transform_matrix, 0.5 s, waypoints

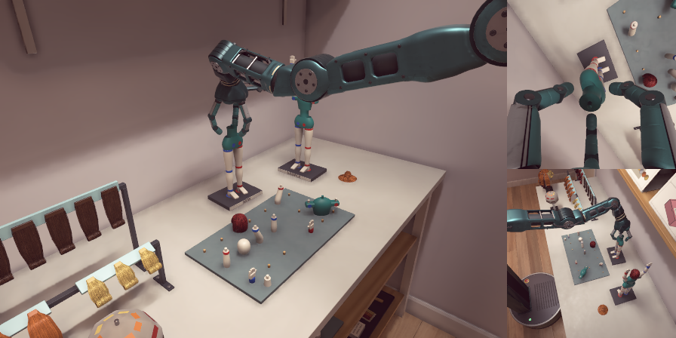R 728 -27 244, 11 -5 -99, -53 84 -10, 61, tips 0 -39 152, 34 19 152, -33 19 152. Base. Camera -10 674 596, 61 -66 -44, -74 -67 -2
matrix: -0.843 -0.527 0.108 0.728 -0.534 0.844 -0.049 -0.027 -0.065 -0.099 -0.993 0.244; gripper: 0.061; thumb: 0.000 -0.039 0.152; index: 0.034 0.019 0.152; middle: -0.033 0.019 0.152
base: 0.000 0.000 0.000

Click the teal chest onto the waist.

matrix: -0.843 -0.527 0.109 0.706 -0.534 0.844 -0.049 -0.025 -0.066 -0.100 -0.993 0.279; gripper: 0.062; thumb: 0.000 -0.040 0.152; index: 0.034 0.020 0.152; middle: -0.033 0.020 0.152
